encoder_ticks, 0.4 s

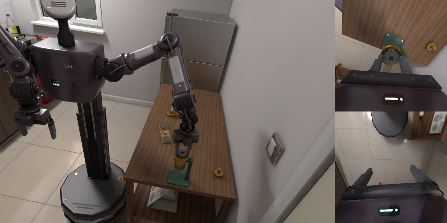R joints 151 3 -133 119 -30 39 -157, 375 -12 279, 0 0 -100, 0 100 0, 110. L joints 9 122 -43 100 -53 26 105, 299 601 197, 0 0 -100, -20 98 0, 46. Torso joints 811. Base. Camera 980 494 872, -83 2 -56, -5 99 10
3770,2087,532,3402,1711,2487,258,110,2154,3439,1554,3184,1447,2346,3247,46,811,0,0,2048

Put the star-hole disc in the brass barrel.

3770,2087,532,3402,1711,2487,258,110,2151,3430,1552,3183,1451,2337,3248,36,811,0,0,2048
